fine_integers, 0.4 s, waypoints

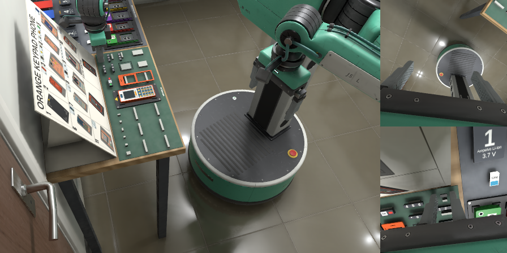R 564 -315 20, 0 -1 -100, -34 -94 1, 23. L 398 269 252, 0 0 -100, 0 -100 0, 110. Base. Camera 928 568 893, -40 -43 -81, -79 61 7
56376,-31485,1974,30850,-5450,48,2331,39795,26858,25187,31416,7,-22,11000,0,0,0

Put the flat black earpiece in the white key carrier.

56360,-31525,1274,30861,-5452,64,2331,39802,26856,25185,31408,7,-21,11000,4,2,1
